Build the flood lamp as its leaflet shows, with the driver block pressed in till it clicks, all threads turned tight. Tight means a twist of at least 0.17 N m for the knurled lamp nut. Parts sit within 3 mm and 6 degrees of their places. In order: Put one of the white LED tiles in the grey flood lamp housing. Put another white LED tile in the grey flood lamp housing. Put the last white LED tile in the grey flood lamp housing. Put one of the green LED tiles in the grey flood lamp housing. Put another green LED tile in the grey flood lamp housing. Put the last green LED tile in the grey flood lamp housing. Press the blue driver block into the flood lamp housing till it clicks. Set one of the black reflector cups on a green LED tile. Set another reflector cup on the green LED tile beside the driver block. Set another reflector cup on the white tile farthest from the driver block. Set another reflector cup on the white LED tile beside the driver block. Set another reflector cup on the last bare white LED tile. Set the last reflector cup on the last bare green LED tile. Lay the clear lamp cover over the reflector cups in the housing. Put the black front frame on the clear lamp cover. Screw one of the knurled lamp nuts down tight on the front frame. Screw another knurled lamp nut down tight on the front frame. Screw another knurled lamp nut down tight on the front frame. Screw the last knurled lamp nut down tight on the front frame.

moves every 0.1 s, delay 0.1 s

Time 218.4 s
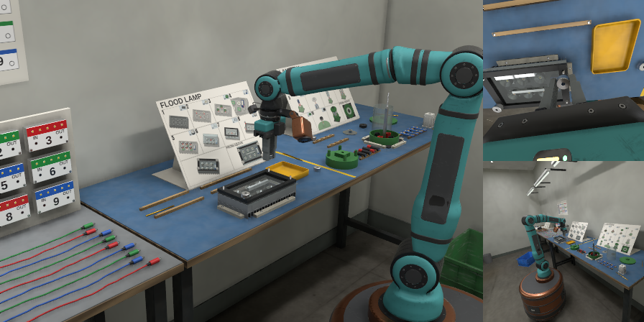C522 R523661665500600500560500580023

hold
hold
R501507500499501499500
R501515500498501498500
R501522500
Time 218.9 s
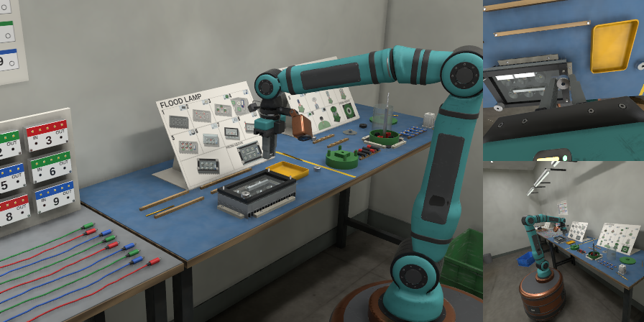C522 R523660665500600500560500580023

R501523500
R501519499499500499500
R501515499
R501511499
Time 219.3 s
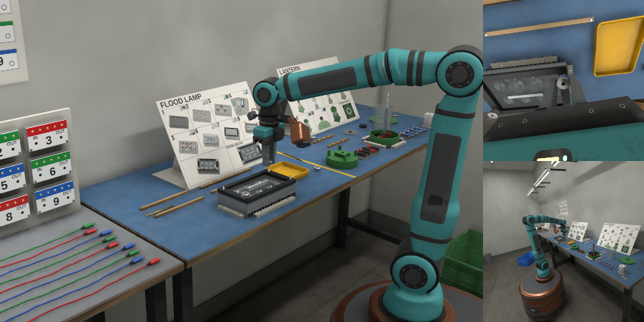C522 R523667665501600498561501579023

R501508500
R501506500
hold
hold
hold
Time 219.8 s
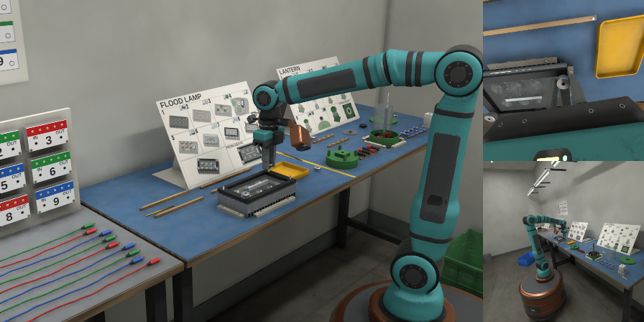C522 R523669665502600498561501579023

R501500500
R501493500
R501484500
R501474499
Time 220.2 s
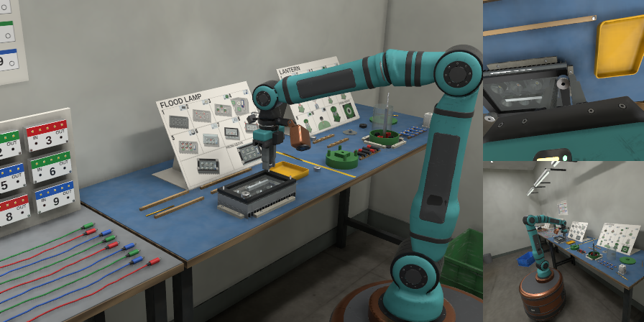C522 R523669665502600497561501579023

R501472499
R501476499
R501485500
hold
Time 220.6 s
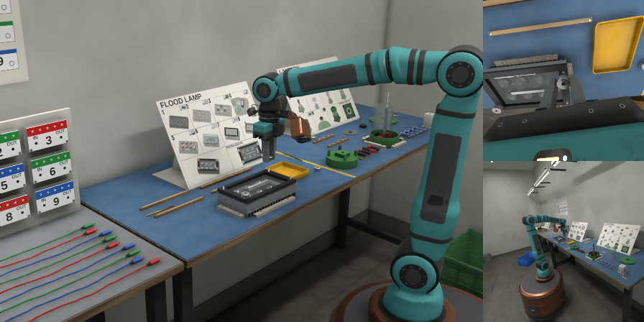C522 R523662665502600498561501579023

hold
hold
hold
R501506499501500501500
R501514499502500502500
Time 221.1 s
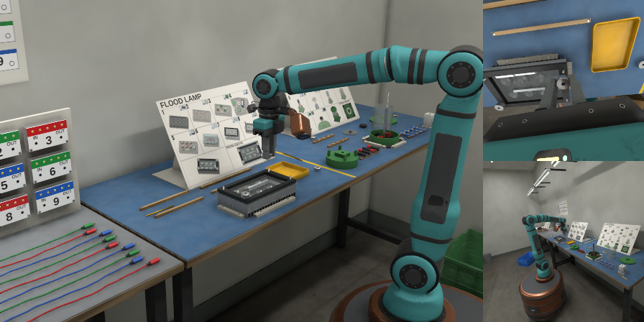C522 R523660665502600498561501579023

R502521499
R502523499502500502500
R501520499
R501516499
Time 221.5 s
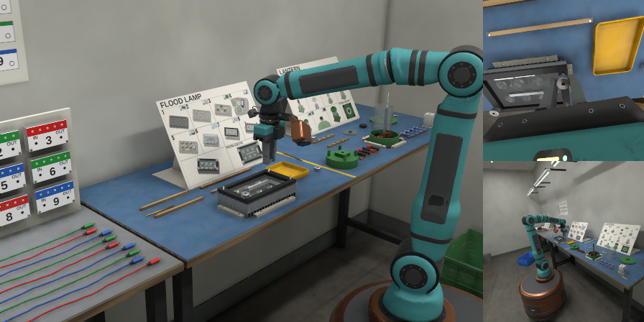C522 R523665665500600499561500579023

R501512499
R501509500
R501506500
hold
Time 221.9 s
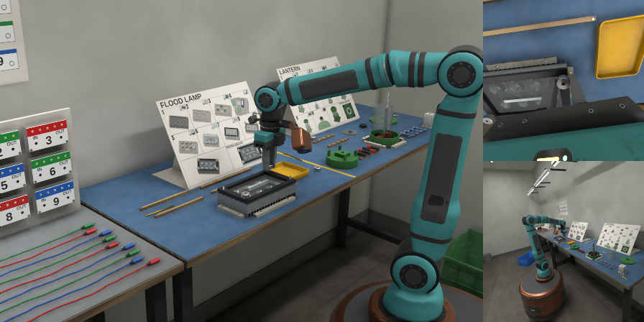C522 R523670664500600500561500579023

hold
R500500500500523500500
R500500499500546500500
R500500499500566500500
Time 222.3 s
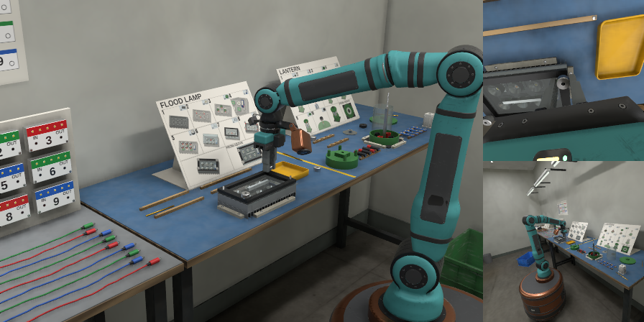C522 R523671664500600500563500577023

R499500500500574500500
R499500500500576500500
R499500500500577500500
R499500500501577501500
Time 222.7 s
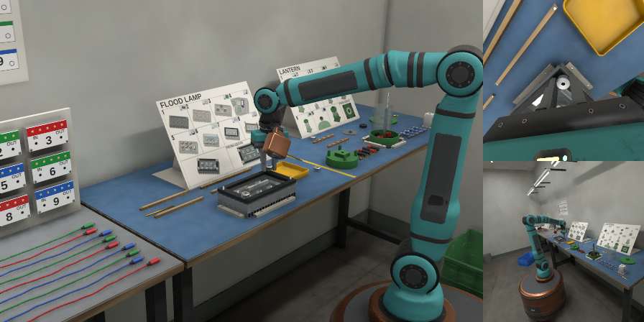C522 R523671664500600500599500517023

R499500501501577501500
R500500501501577501500
R500500501501577501500
R500500501501577501500
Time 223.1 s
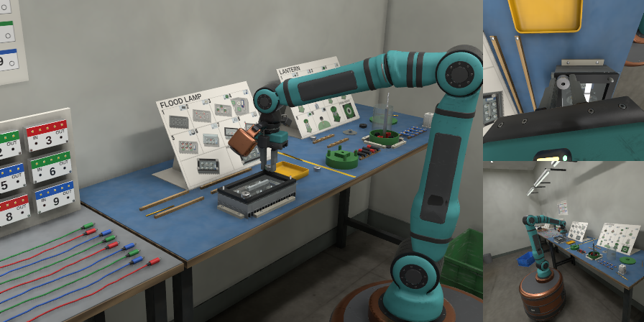C522 R523671664500600500580500440023

R500500502501578500500
R501500502501578500500
R501500502501578500500
R501500502501577500500
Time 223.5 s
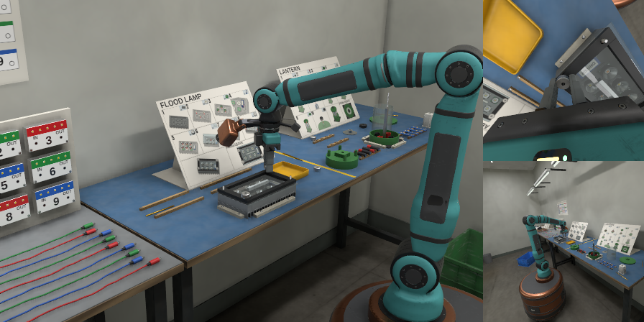C522 R523671665500600500510500401023

R501500501501577500500
R502500501501577500500
R502500501501577500500
R502500501501577500500
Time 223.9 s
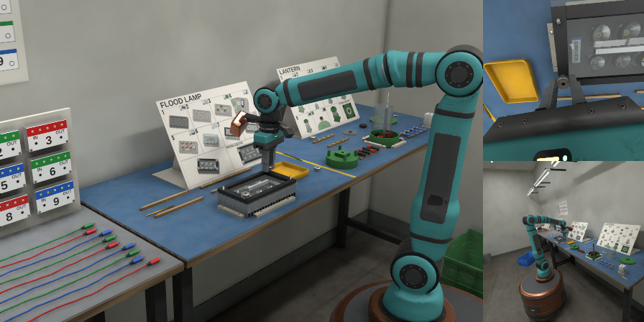C522 R523671665500600500435500424023

R502500501500578500500
R502500500500578500500
R502500500500578500500
R502500500500577500500
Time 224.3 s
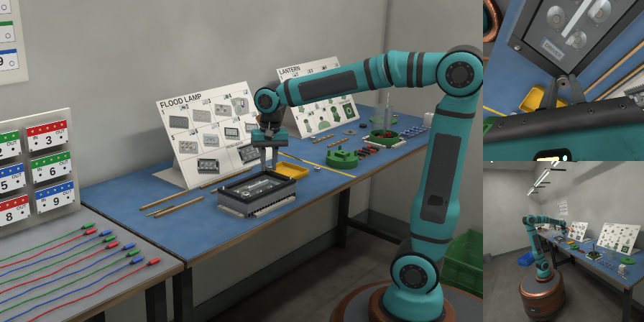C522 R523671665500600500400500496023

R502500499500577500500
R502500499500577500500
R502500499500577500500
R501500499500577500500
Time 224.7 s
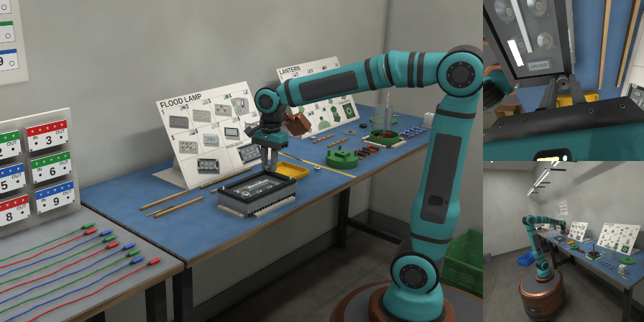C522 R523671665500600500429499570023

R501500499500577500500
R501500499500567500500
R501500499500546500500
hold
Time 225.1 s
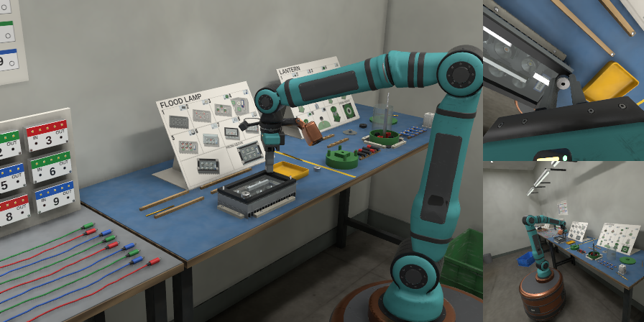C522 R523671665500600501501499600023

hold
hold
hold
hold
